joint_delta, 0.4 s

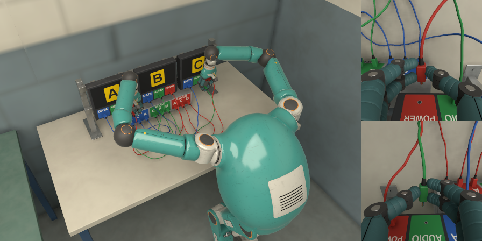R joints 126 50 -69 95 98 -99 -17, 517 -51 991, 13 0 -99, -2 100 0, 7, tips 0 -10 145, 12 15 147, -12 14 146. L joints 121 94 -77 97 103 -94 -60, 521 381 989, 11 1 -99, 3 100 2, 8, tips 0 12 145, 12 -13 146, -12 -13 146. Torso joints 372. Base. Camera -629 710 2087, 63 -33 -70, -48 -88 -2

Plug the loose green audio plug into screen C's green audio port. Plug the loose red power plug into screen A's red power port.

R497487498466490502465493t500513494i500488496m500488496 L497479502473493501492492t500486494i500511496m500511495 B500500500
